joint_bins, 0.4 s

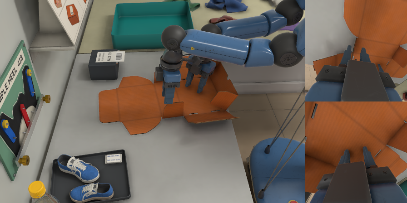R joints -25 20 73 -2 -81 -33, 553 2 20, 20 6 -98, 84 -53 14, 43. L joints -6 34 65 -2 -94 19, 648 164 99, 9 2 -100, 23 -97 0, 30. Torso joints 722. Base. Camera 599 1030 826, 9 -75 -65, -100 -9 -3

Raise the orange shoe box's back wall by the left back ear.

128 128 128 128 128 128 116 129 130 95 130 160 126 81 128 128 128 128
